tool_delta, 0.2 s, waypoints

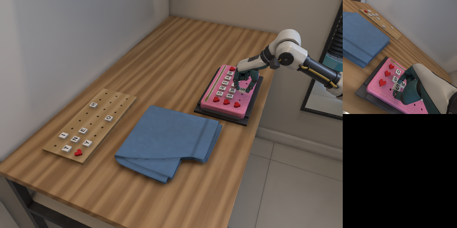R 265 609 859, -2 100 0, -91 -1 40, 10, tips 16 29 125, 16 63 125, 7 45 63, -10 43 55, -22 41 51. Base. Camera 710, 0 65 76, 100 0 0

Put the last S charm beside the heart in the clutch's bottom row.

R500505504501500500490t501510498i501491498m500500500r500499500l501500501 B501499501
